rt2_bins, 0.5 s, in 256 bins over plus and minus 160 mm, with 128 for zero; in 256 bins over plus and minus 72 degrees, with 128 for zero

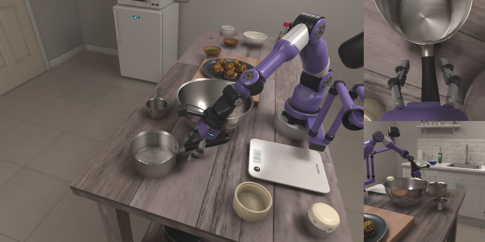R 320 308 57, 42 13 -90, 40 -91 5, 58. Camera 211 796 540, 22 -76 -61, -95 -31 5

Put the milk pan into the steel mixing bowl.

0 127 121 127 128 128 128 75
